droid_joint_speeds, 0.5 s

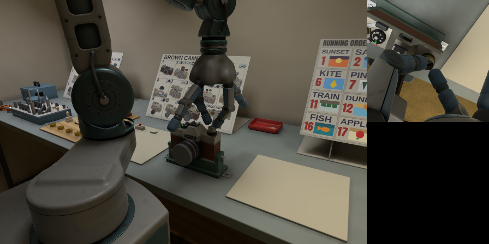R joints -36 71 -14 130 0 63 69, 395 -43 149, 0 0 -100, -24 -97 0, 10, tips 0 -14 157, 124 0 138, 0 15 158, -124 0 138. Torso joints 531. Base. Camera -90 -313 350, 75 56 -35, 59 -81 -3

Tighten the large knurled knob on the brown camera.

[0.21, -0.25, -0.14, 0.12, -0.03, 0.02, -2.17, 0.94, 0.000, 0.000, 0.000, 0.000, 0.000, 0.000, 0.000, 0.000, 0.000, 0.000, 0.000, 0.000, 0.000, 0.000, 0.000, 0.000]
